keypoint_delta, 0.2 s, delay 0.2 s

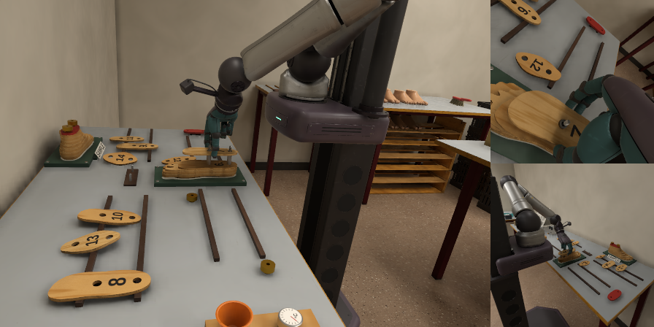R -60 293 860, -2 100 -3, -24 3 97, 49, tips 15 14 124, 24 78 125, 7 78 125, -10 42 56, -22 42 51. Base. Camera 378, 3 35 93, 100 -10 0

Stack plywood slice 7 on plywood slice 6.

R501517497496503520503499492t501518497i498490498m500491498r500500500l501500500
